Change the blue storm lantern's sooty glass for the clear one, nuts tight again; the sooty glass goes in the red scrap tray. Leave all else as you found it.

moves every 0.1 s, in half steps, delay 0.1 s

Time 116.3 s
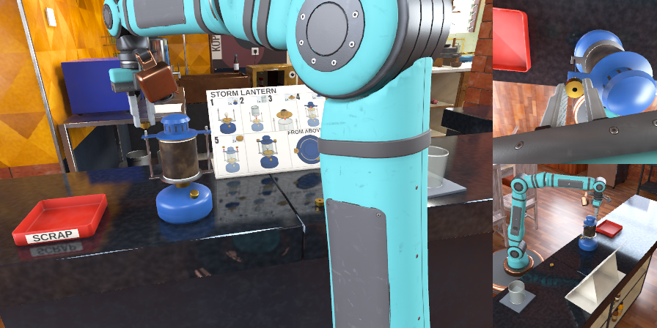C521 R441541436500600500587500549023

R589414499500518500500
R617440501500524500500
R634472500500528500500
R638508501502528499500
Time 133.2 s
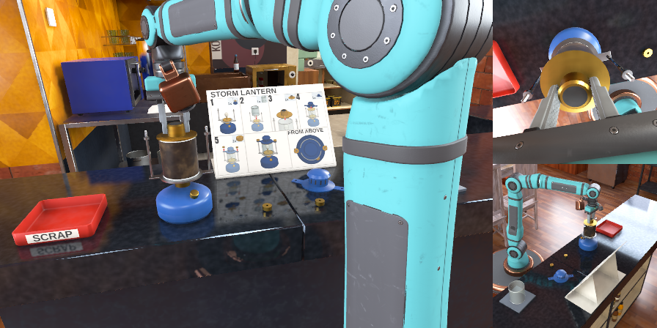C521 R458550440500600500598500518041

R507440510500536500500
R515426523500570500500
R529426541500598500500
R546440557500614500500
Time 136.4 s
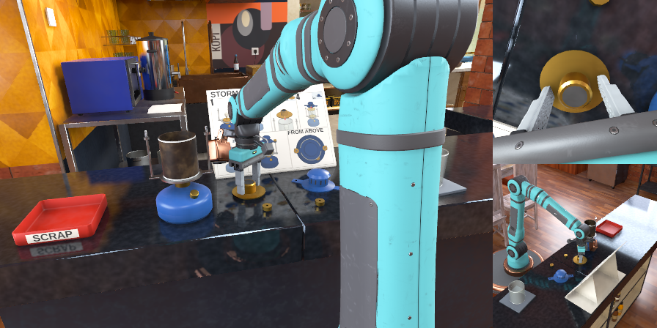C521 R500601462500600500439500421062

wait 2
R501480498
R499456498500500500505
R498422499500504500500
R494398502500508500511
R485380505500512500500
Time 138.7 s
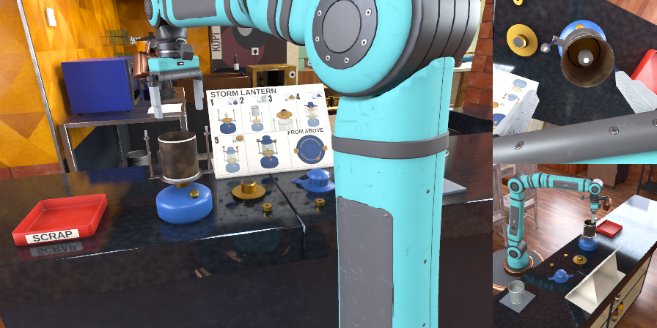C521 R459541443500600500430501429108

R497506484
hold
hold
hold
R501512498
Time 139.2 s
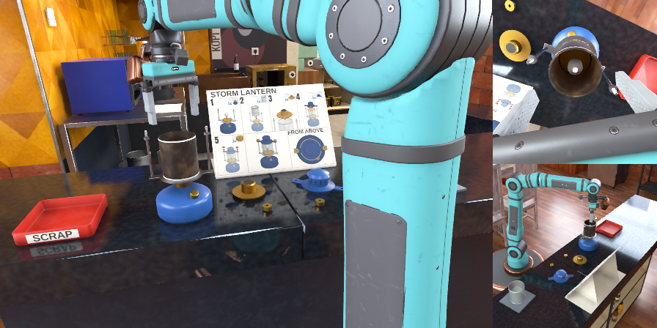C521 R458542440500600500430500429108

R501530498
R501556496
R503570495
R503572497
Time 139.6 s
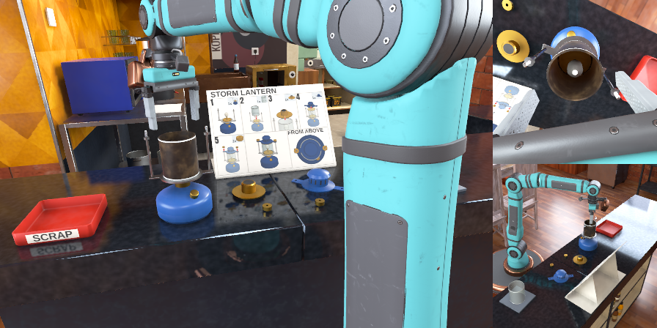C521 R458548440500600500430500429108

R503564497
R502550499
R499536498
R499520498
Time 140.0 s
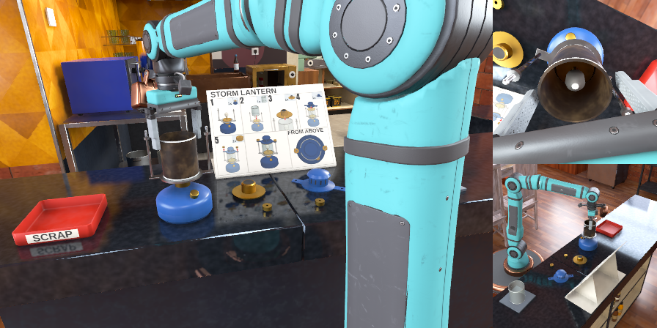C521 R458559440500600500430500429108

hold
hold
R502498499500500500494
hold
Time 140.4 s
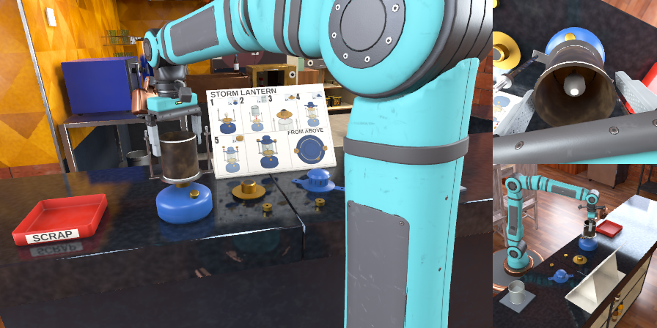C521 R458561440500600500430500429107

R502498499500500500494
hold
R501496498500500500494
hold
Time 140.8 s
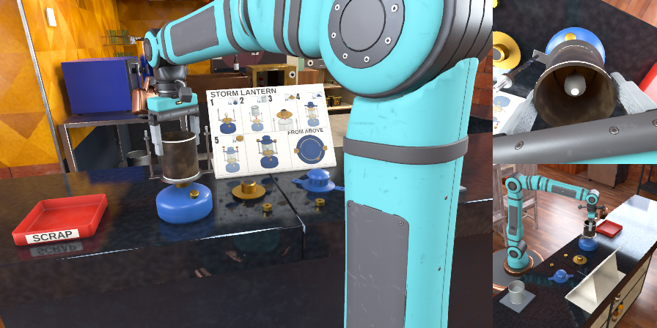C521 R458561440500600500430500429090

R501498498500500500494
hold
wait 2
R502482499
R502464499
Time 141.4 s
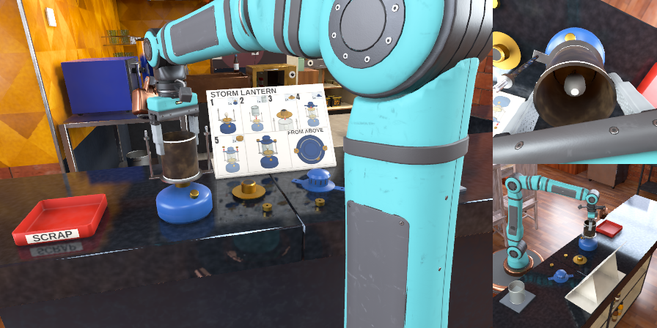C521 R458561440500600500430500429089

R502432499
R501408498
R501382498
R497368497
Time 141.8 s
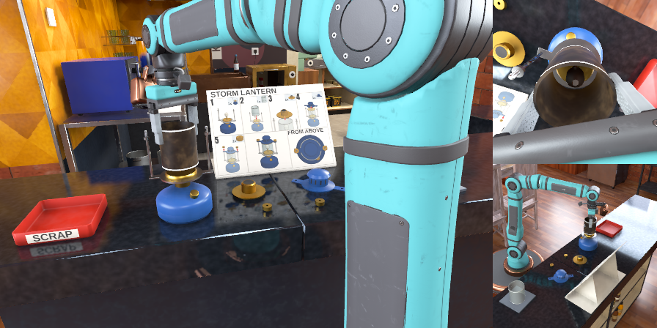C521 R458550440500600500430500429089

R482364497500498500500
R462372492500494500500
R431392487500488500500
R403420483500484500500
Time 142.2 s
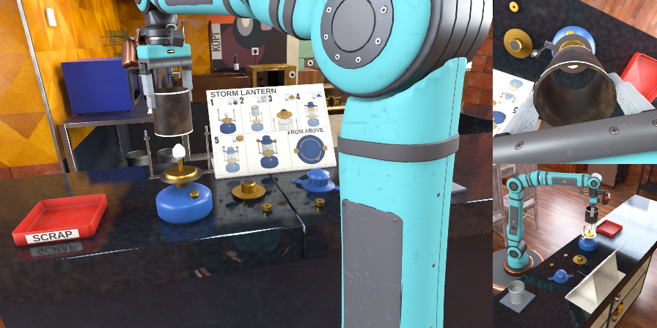C521 R454528439500600500431500428089

R381456479500480500500
R370488478500480500500
R370516478500480500500
R372536477498482501500
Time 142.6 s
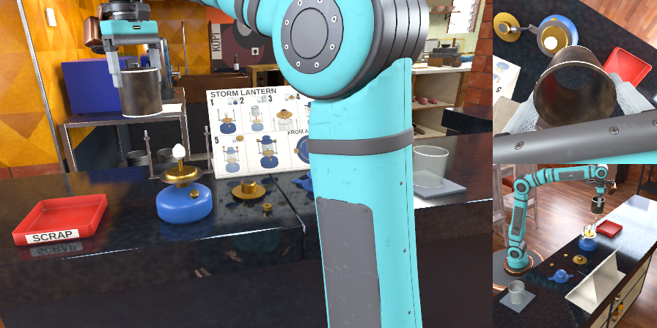C521 R435521436500600500440501420089

R377554478498482501500
R384568480499484502500
R390578481501484502500
R397586483501486502500
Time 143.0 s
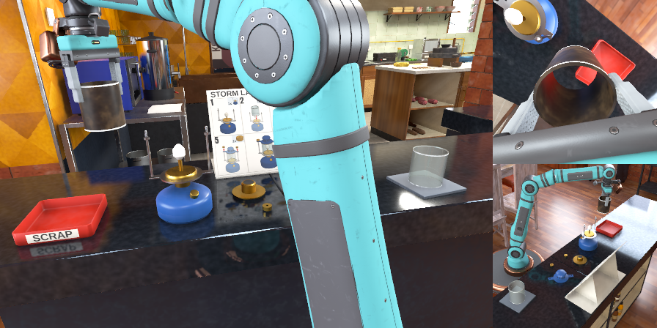C521 R413531433501600500448500415089

R403594483501488502500
R410600485500490500500
R418606485500490500500
R425608487500492500500
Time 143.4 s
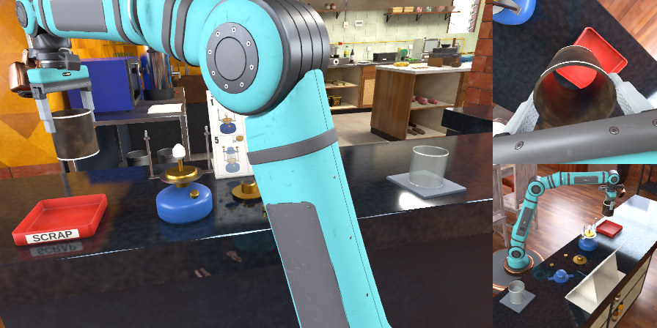C521 R397547430501600500454500411089

R438612489501492502500
R450608492
R469592495501496502500
R484566494
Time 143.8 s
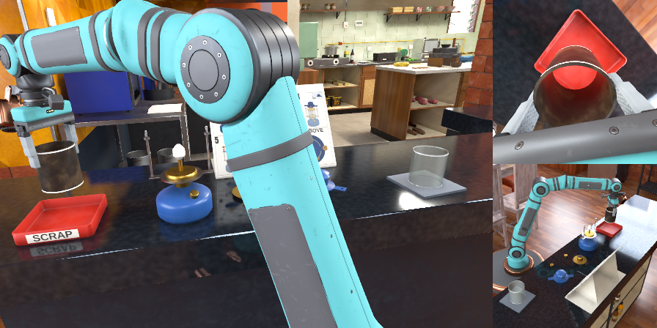C521 R386566429500600500458500409089

R495536497
hold
hold
hold
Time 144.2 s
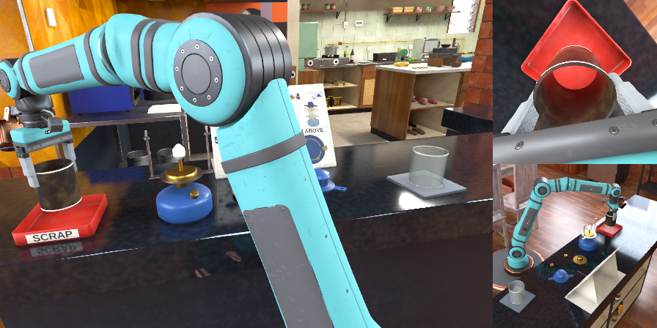C521 R384573428500600500459500409089

hold
hold
hold
R504494501
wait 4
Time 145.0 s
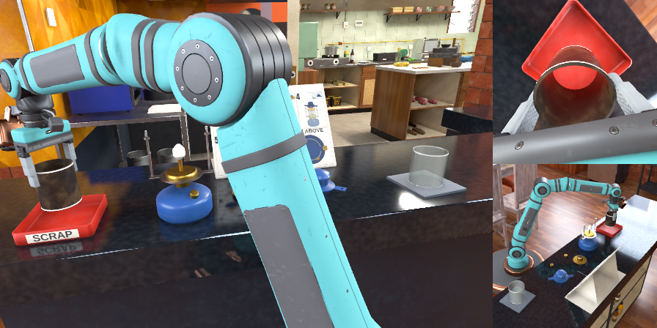C521 R384573428500600500459500409089

R505518494
R508538491
R508558491
R507562494
R503554497
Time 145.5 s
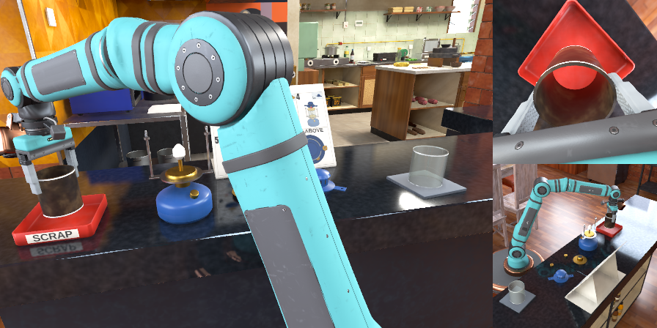C521 R385580427500600500459500409089

R504540499
R504520499
hold
R502498499
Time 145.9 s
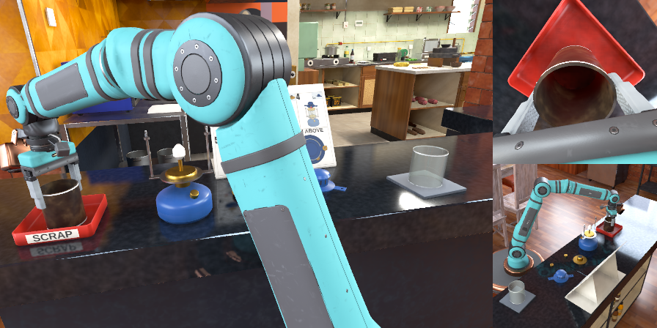C521 R385587427500600500459500409089

hold
hold
R502498499500500500521
hold
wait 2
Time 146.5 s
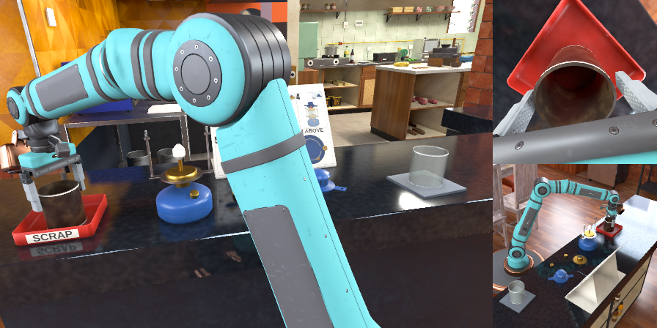C521 R385587427500600500459500409110

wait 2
R504474499
R504448501
R509410502
R520388503500502500500
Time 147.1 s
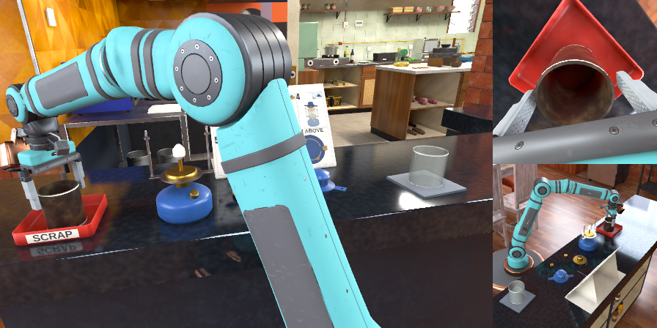C521 R385583427500600500459500409110

R543378506500504500500
R570382511500508500500
R596394513500510500500
R611408517500512500500
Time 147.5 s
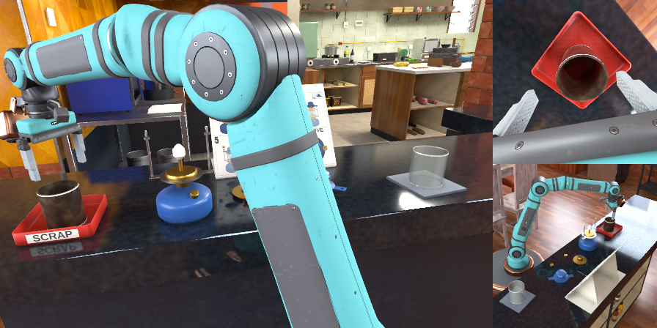C521 R393563428500600500456500410110

R623420520500514500500
R629432520500516500500
R633442521500518500500
R636448522500518500500
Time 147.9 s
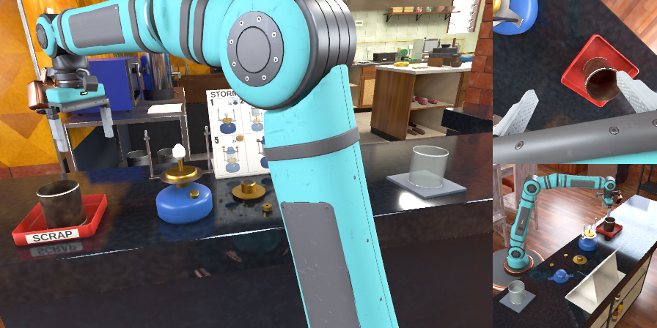C521 R413550432500600500449500414110

R638454524500520500500
R640460523499520498500
R642466522499522498500
R642470522499522498500
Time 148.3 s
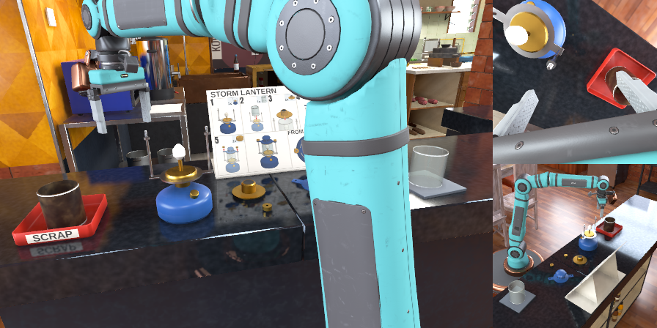C521 R436543436499600500439500421110

R642476522500524500500
R642480522502524499500
R644482522501526498500
R645486524501526498500
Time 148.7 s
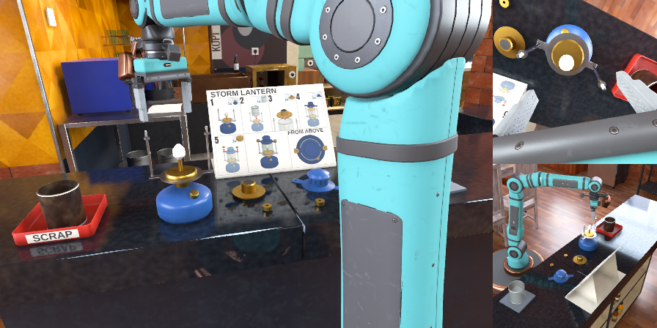C521 R460539440499600500429499430110

R645490524499528498500
R643492524500528500500
R645496524500528500500
R645498524501528498500
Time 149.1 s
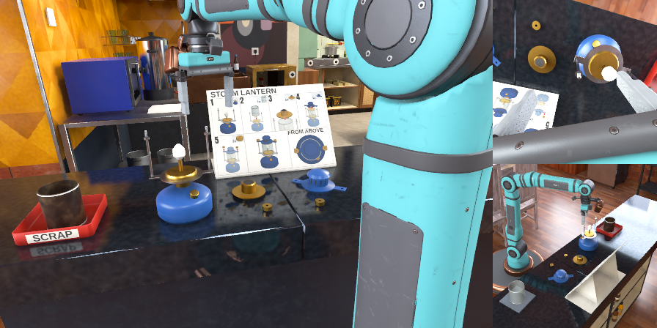C521 R484538444499600499418499442110

R645502524501530498500
R642504522501530498500
R643508524501530498500
R645508524501530498500
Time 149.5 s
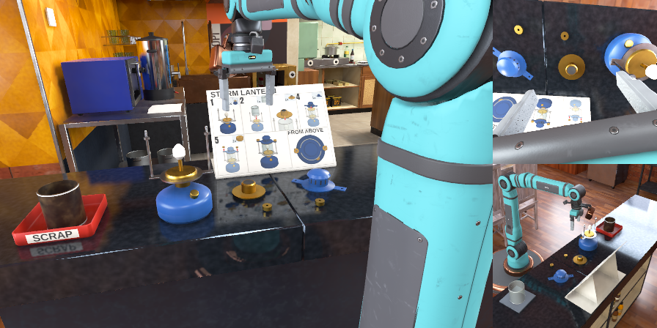C521 R511539448499600500409499459110

R645512524499532498500
R642514522499532498500
R642518522499530498500
R642520522501530498500
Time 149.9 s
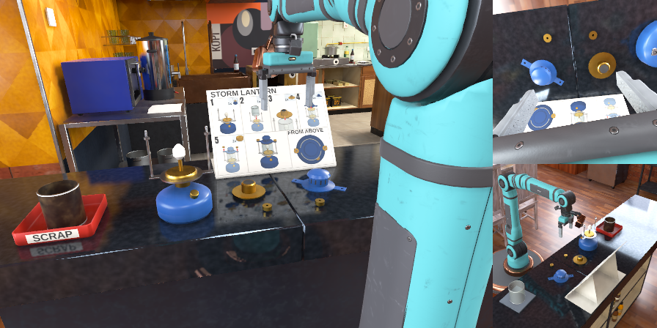C521 R535541452499600500403499477110

R642522522501530498500
R643524524501530498500
R643526524499528498500
R641528525499528498500
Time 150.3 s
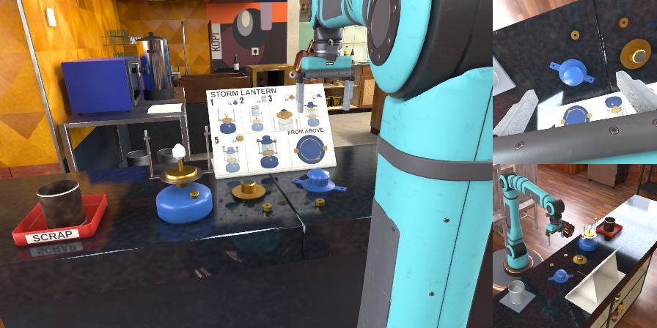C521 R556545456499600500400499492110

R640530523499526498500
R640532521501526498500
R640536521501524498500
R638538522501524498500
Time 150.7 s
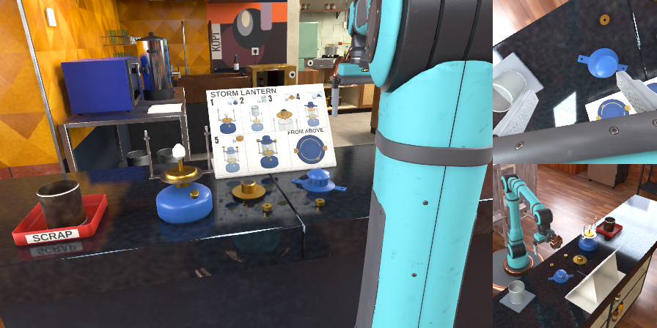C521 R580550460499600500400499507110

R638540524499524498500
R637542524499522498500
R637544524500522500500
R634546523502520499500
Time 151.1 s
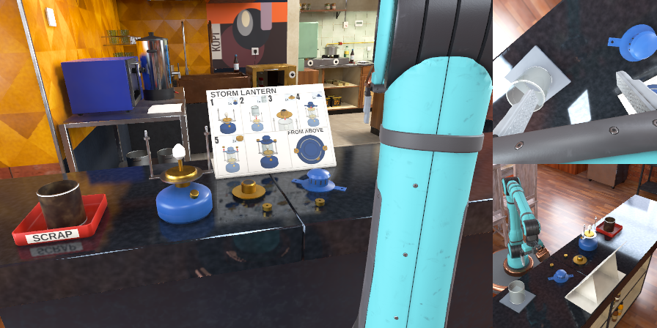C521 R603557464499600499402500521110

R632548521501518498500
R623548520501516498500
R599542517499514498500
R572530512499510498500
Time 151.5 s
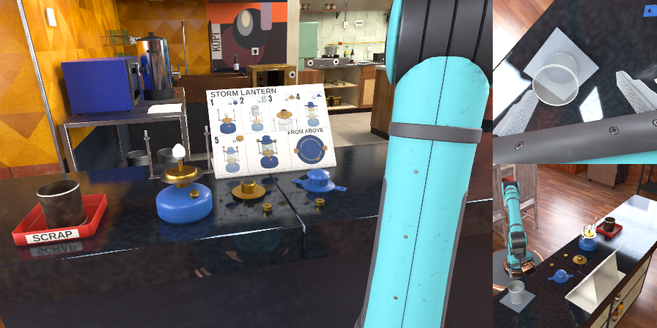C521 R624565467499600500405499532110

R541516505
hold
hold
hold
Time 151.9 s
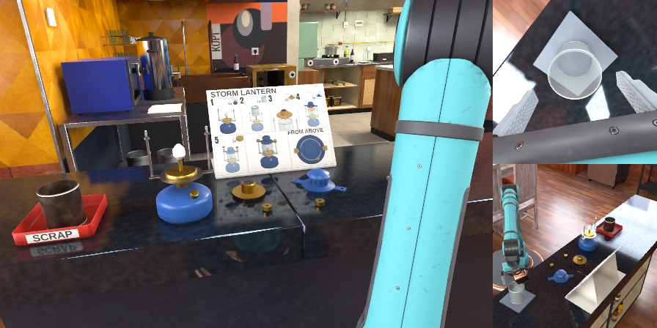C521 R632568469500600500406500535110

hold
hold
R497498497
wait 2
R497498497
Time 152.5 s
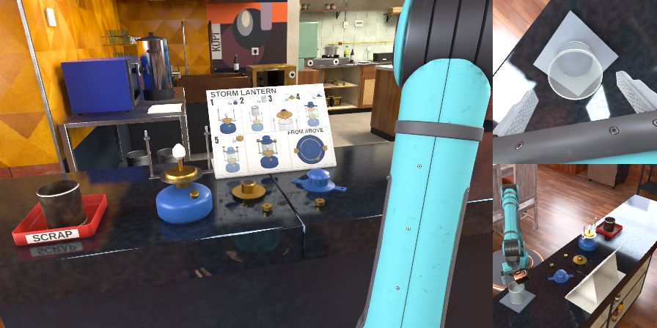C521 R631568468500600500406500535110

hold
hold
hold
R501510498
R504526499
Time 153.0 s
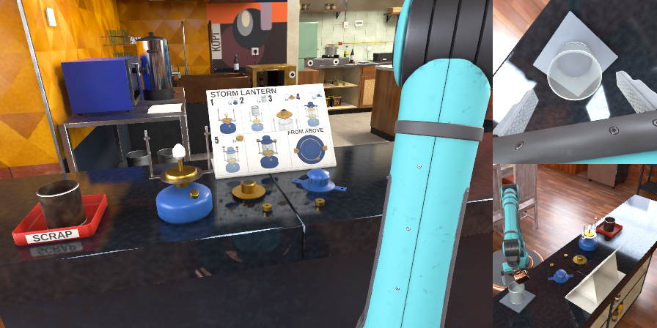C521 R631569468500600500406500535110

R504550499
R502564499
R499566498
R499558498
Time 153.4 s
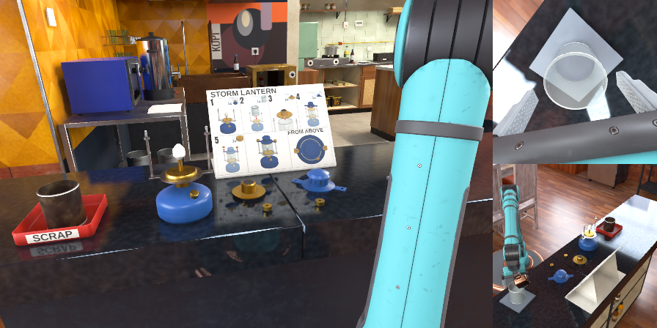C521 R632579469500600500406500535110

R499544496
R499532496
hold
R499506498
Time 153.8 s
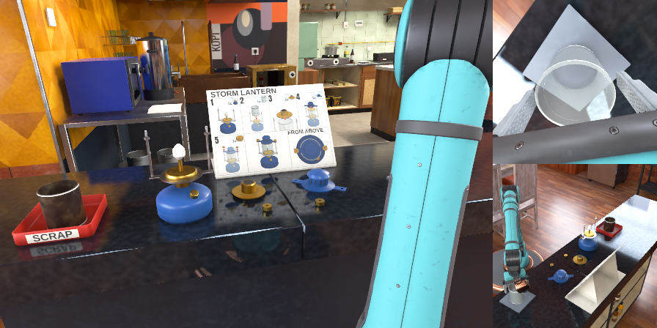C521 R632586469500600500406500535110

hold
R499498498502500499494
hold
R499496498500500500494
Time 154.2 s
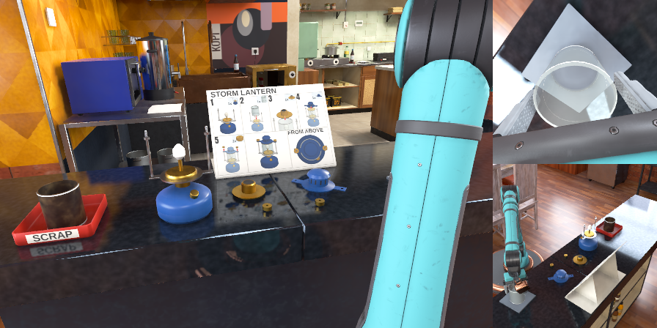C521 R632586469500600500406500535104

hold
R501496498500500500494
hold
R499496496500500500494
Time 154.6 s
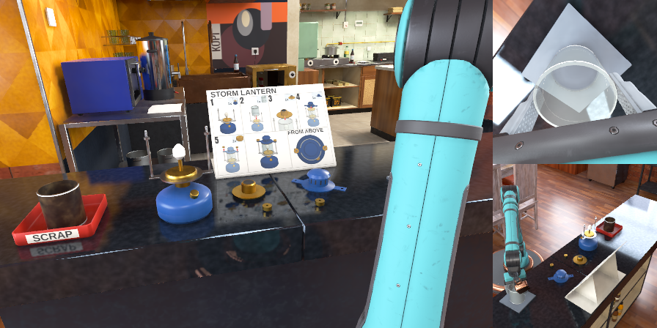C521 R632586469500600500406500535092

hold
R499498498500500500494
hold
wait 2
R499476498
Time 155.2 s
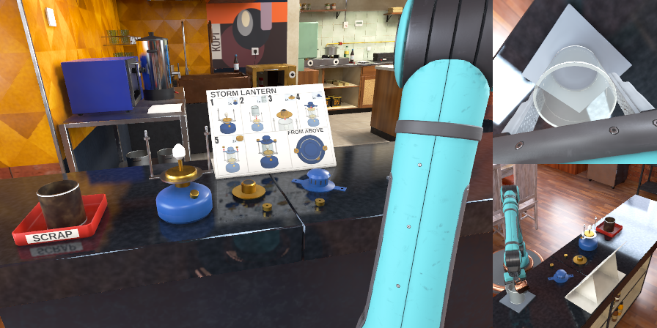C521 R632586469500600500406500535089

R493454498500502500500
R471426494500506500500
R444410487500510500500
R416406483500512500500
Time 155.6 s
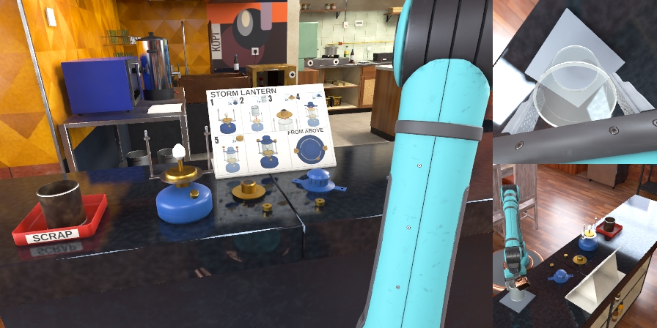C521 R628577468500600500407500537089

R398412480500512500500
R387420477501510502500
R381428477501508502500
R379432478501506502500
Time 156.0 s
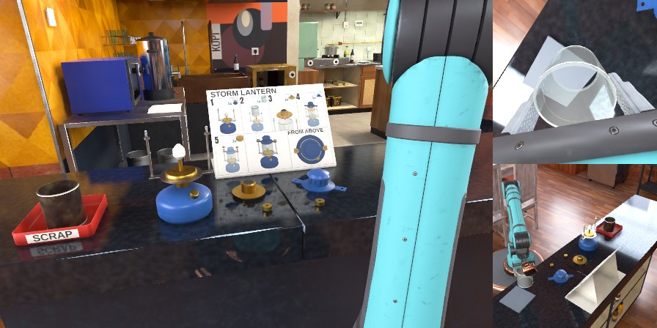C521 R610563465500600500410500543089

R376436476500506500500
R376440476
R374442475500504500500
R374444475
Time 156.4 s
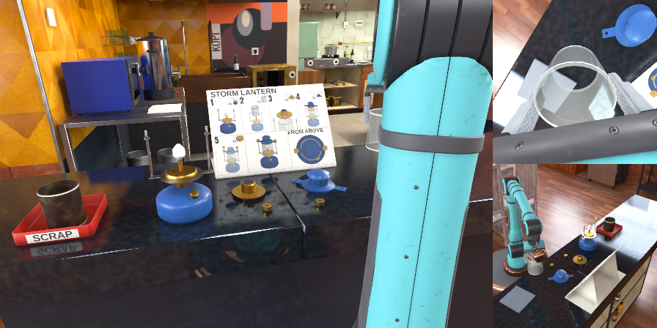C521 R589553462501600500411501545089

R372446476501502502500
R372448476
R370450476
R370452476
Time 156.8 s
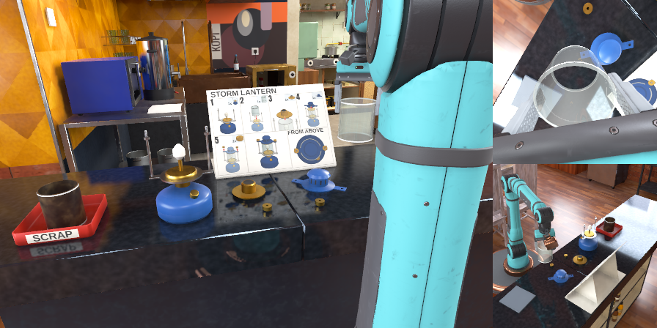C521 R568545458501600500411501546089

R368454477
R368456477
R367456475501498502500
R367458475
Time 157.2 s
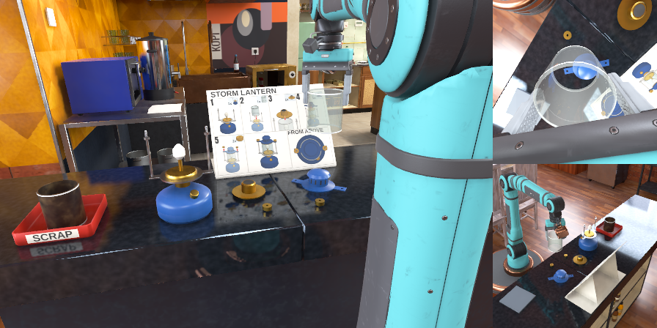C521 R545537454501600500411501546089

R367462475501496502500
R365464475
R365464475500496500500
R365466475500496500500
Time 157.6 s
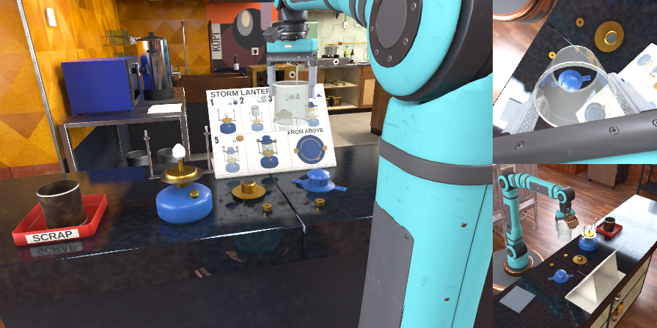C521 R523531450501600500410500545089

R363468476
R363470476501496502500
R364472478
R363476476499496502500
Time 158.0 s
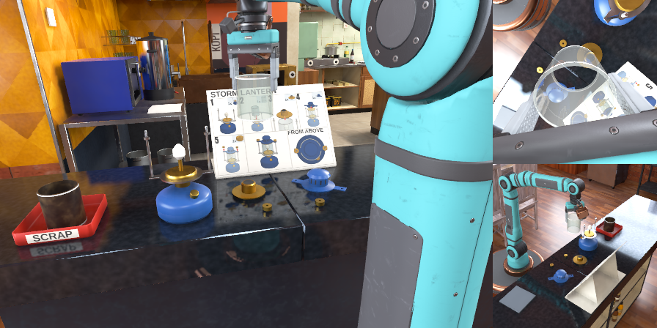C521 R500527447501600500410501543089

R363478476
R362482476
R363486476501498502500
R368496477
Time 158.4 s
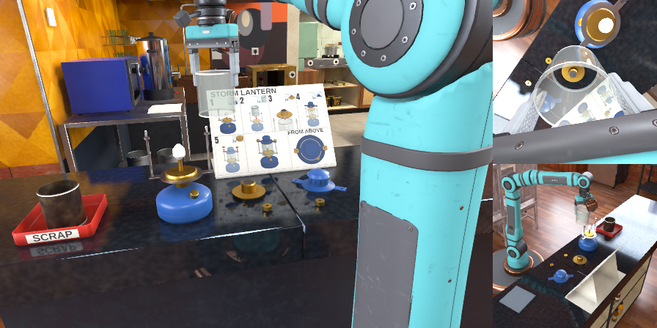C521 R477524443501600500409500541089

R377504478
R403514483
R434522488500502500500
R467518493
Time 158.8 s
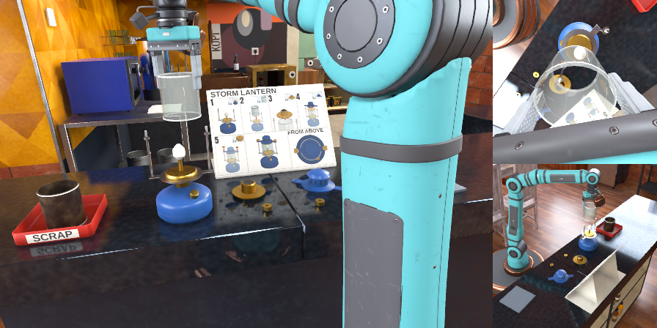C521 R460526440501600500409500541089

hold
hold
hold
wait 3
R504498499
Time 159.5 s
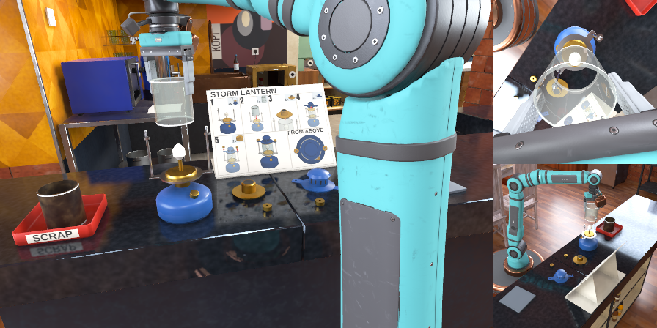C521 R458527440500600500409500542089

hold
hold
R502496499
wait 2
R501514498
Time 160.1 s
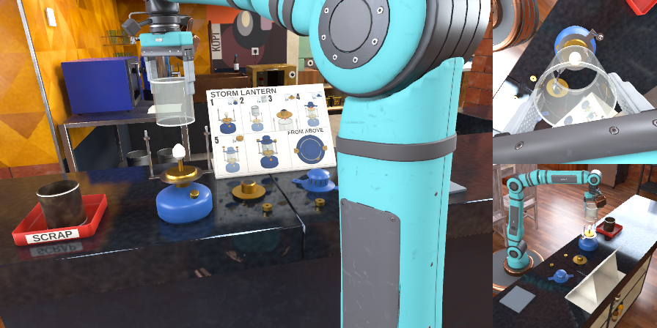C521 R458527440501600500409500542089

R501534496
R501566496
R501590498
R501606498
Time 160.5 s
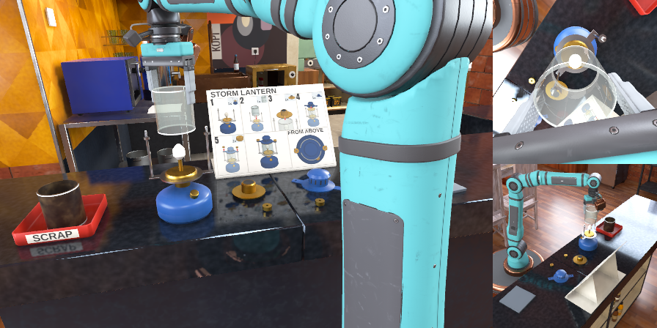C521 R458537440501600500409500542089

R501610498
R501594498501498502500
R501576498
R502552499
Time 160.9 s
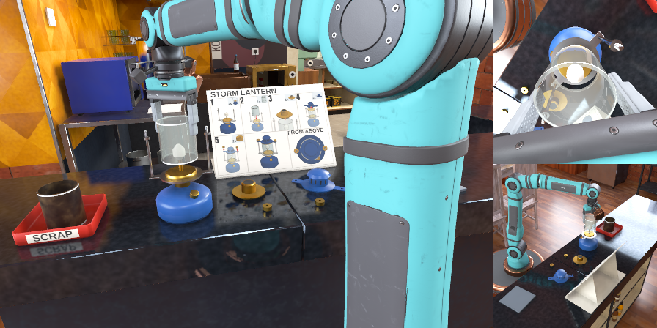C521 R458555439500600500409500541089

R501536498500500500500
R501526498
R501522498
hold
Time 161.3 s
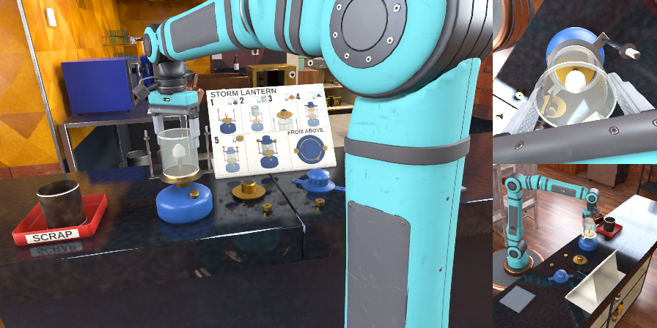C521 R458560439500600500409500541089

hold
hold
hold
R502498499500500500517
hold
